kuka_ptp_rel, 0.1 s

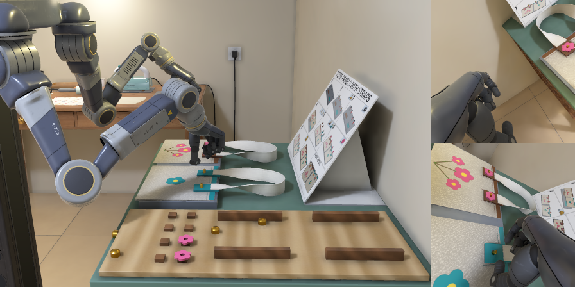R joints 24 39 -52 96 48 -82 -21, 477 -17 57, 0 1 -100, 48 88 1, 20, tips 17 22 107, 17 71 108, 6 43 74, -10 40 66, -21 39 60. L joints 87 38 -41 112 51 -102 -18, 374 440 127, 0 0 -100, -100 0 0, 30, tips 16 -16 107, 16 -78 108, 6 -44 74, -10 -40 66, -21 -39 60. Torso joints 532. Base. Camera 571 -1152 473, -5 95 -30, 100 5 -1

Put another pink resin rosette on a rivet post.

R: PTP_REL {A1 4.27, A2 -0.67, A3 -0.08, A4 0.83, A5 1.76, A6 -1.38, A7 -3.27}
R: GRIP(19.8)
L: PTP_REL {A1 0.02, A2 -0.06, A3 -0.03, A4 -0.01, A5 -0.04, A6 0.04, A7 -0.05}
L: GRIP(30.2)
